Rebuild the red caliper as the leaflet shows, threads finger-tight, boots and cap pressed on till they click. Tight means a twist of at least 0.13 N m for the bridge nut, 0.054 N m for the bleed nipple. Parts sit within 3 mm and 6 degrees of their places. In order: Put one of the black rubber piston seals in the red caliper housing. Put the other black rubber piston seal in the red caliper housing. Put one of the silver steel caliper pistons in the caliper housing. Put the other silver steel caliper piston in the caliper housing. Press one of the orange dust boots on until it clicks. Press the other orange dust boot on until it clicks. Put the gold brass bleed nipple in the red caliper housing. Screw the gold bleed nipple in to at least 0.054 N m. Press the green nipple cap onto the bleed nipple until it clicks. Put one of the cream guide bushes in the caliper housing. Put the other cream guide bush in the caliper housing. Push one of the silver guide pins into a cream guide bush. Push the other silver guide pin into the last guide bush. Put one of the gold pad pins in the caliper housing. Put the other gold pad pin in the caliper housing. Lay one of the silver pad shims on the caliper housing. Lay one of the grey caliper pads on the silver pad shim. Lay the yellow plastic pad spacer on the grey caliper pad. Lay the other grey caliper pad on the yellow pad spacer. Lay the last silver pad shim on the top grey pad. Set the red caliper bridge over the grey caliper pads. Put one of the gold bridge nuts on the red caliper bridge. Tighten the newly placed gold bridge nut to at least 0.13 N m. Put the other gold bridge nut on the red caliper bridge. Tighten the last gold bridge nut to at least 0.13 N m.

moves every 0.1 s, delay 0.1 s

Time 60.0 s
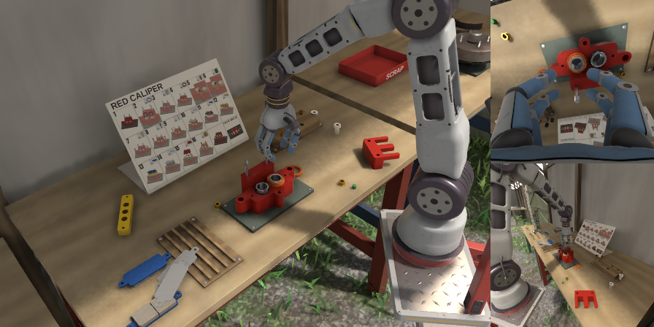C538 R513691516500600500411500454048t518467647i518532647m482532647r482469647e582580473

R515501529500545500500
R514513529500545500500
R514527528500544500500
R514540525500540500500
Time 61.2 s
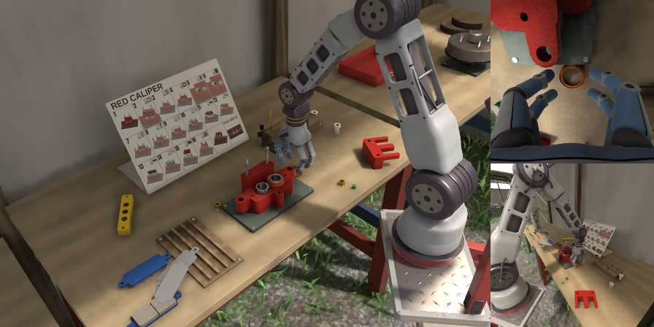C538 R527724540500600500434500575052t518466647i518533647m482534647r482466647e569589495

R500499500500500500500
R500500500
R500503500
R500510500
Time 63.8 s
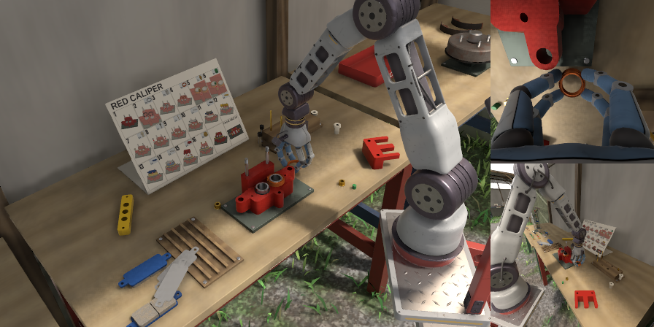C538 R526722539500600500431500572027t519478646i518521646m482522646r482478646e569588494

R489442483500480500500
R487444478500474500500
R483449472500468500500
R479461466500461499500
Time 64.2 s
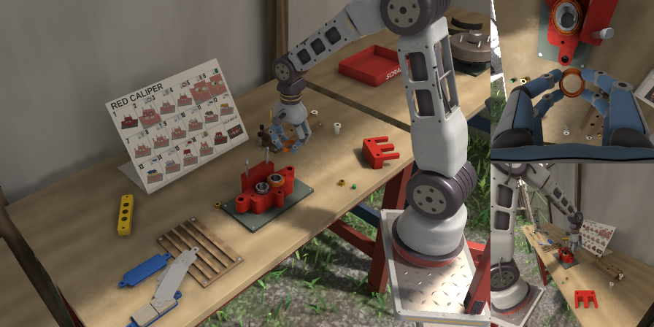C538 R521698531500600501412499548027t519478646i518521645m482521645r482478645e580581480

R476474461500455499500
R474489459499453500500
R475501459499453500500
R476519462500456500500
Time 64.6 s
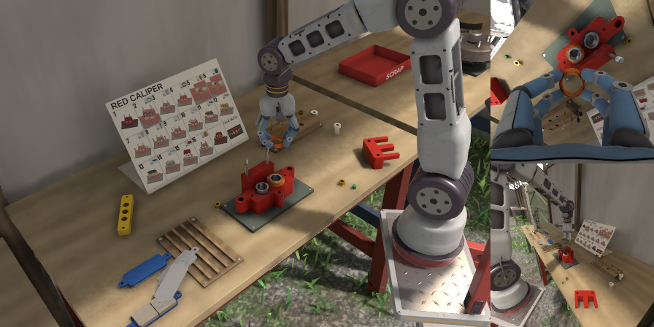C538 R512686518500600501400500495027t519478646i518521645m482521645r482478645e582579472

R479534467500461500500
R486545479499475500500
R494547490499489500500
R498538497
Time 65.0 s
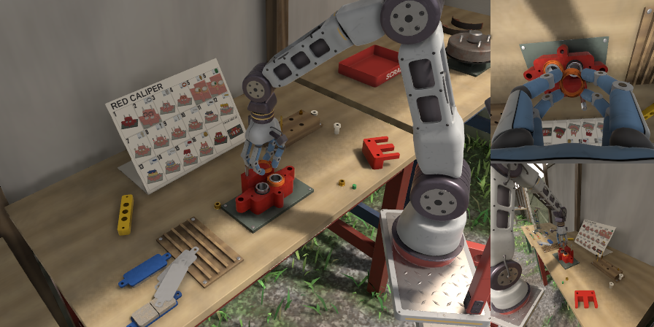C538 R502696503500600501421501438027t519478646i518521645m482521645r482478645e573582472

R500525500500499501500
R501512501
hold
hold
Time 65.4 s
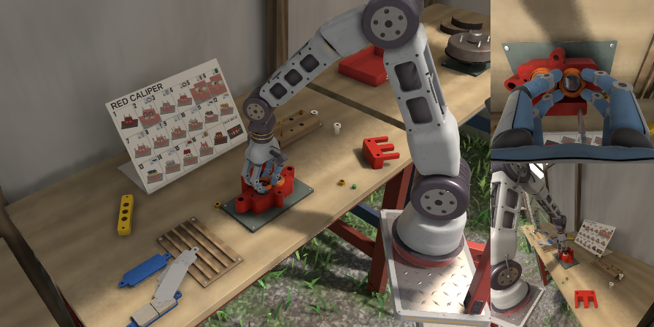C538 R501711502500600500425500434027t519478646i518521645m482521645r482478645e566585474

hold
R498502501
R497504502
R498503502
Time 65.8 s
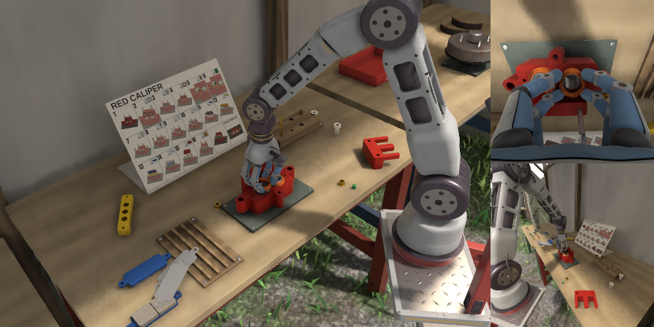C538 R500711502500600500425500434027t519478646i518521645m482521645r482478645e566585474

R499501501
R500504500
R500507500t500506498i500491498m500491498r500509498
R500506500t500503499i500496499m500497499r500503499
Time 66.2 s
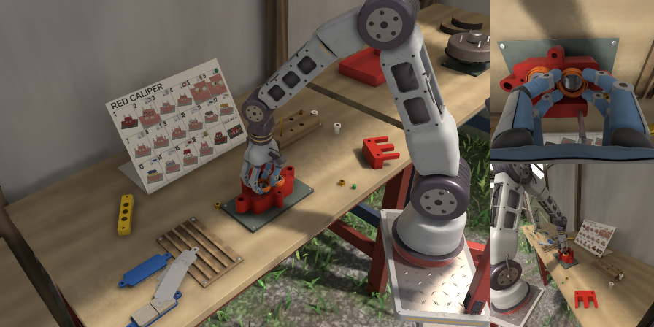C538 R500713502500600500425500434030t519477646i518523646m482523646r482477646e564585475

R500502500t500501500i500499500m500499500r500501500
Rt499500500i500499500m500499500r500501500
Ri500499499m500499499r500501500
Rt500500499i500499499m500499499r500500499
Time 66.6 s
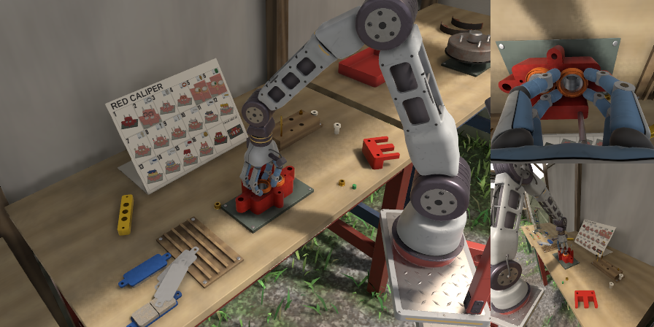C538 R500714502500600500425500434034t519475646i518526647m482526647r482475646e564586475

Rt500498499i500501499m500501499r500498499
Rt500497499i500502499m500502499r500497499
Rt499497500i500503500m500503500r500497500
Ri500502500m500502500
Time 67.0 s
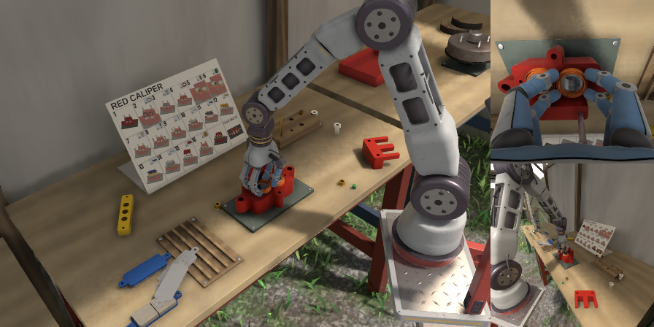C538 R500714502500600500425500434038t519472646i518527646m482527645r482472645e563586475

hold
Rr500500501
Ri500501501m500501501r500500501
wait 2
R500494501t500497501i500502500m500502500r500497501
R500489501t500500501i500498500m500499500r500500501
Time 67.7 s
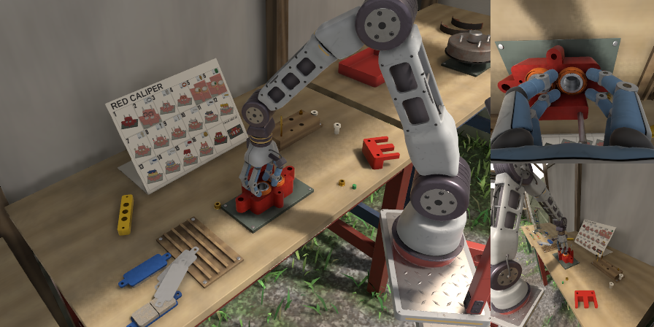C538 R500714502500600500425500434042t518471646i518529647m482530646r482471646e564586475

R500491501t500504500i500495500m500495500r500505500
Rt500509500i500491500m500491500r500509500
Rt500505500i500495500m500490500r500506500
Rt500505500i500495500m500495500r500505500
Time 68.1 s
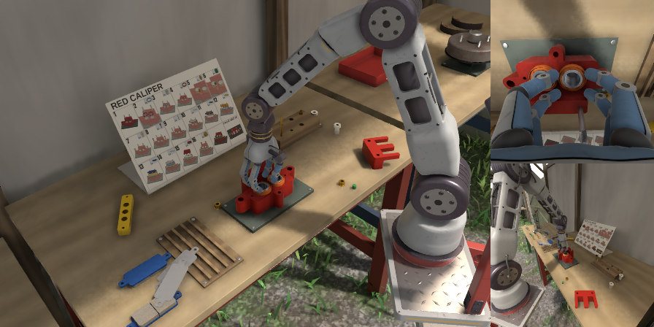C538 R500711503500600500425500434035t518474646i518526647m482526646r482474647e565585475

Rt500501500i500499500m500499500r500502500
Rt500505499i500493498m500496498r500507498
Rt500501500i500499500m500499500r500502500
Ri500499500
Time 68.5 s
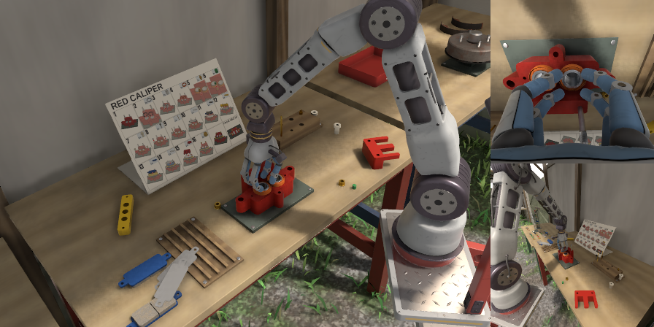C538 R500711503500600500425500434026t518478646i518521646m482521646r482479647e565585475

Rt500504499i500495499m500494499r500506499
Rt500501500i500500501m500500501r500501500
R500504500t500502499i500497499m500497499r500504499
R500508500t500499501i500502501m500502501r500497501
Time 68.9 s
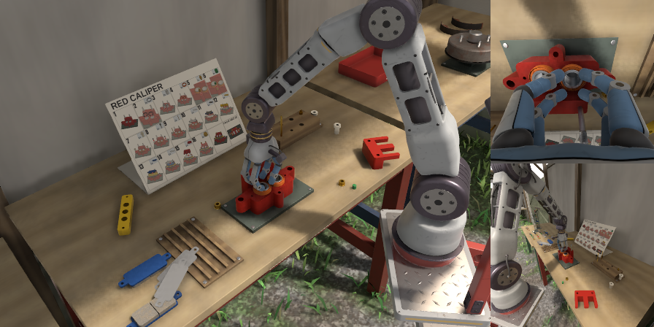C538 R500711503500600500425500434019t518482646i518517646m482517646r482484646e565585475

R500510500
R500509499m500502501
R500511500
R500514500i500502501m500502501
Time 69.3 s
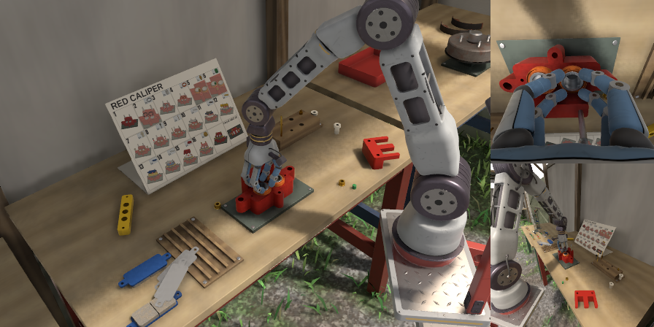C538 R500713503500600500425500434020t518481646i518518646m482517646r482483646e564586475

R500514500m500503501r500497501
hold
Ri500503501
Ri500503502m500504502r500496502
R500512500t500499501i500502501m500502501r500498501
R500503499t500498501r500497501
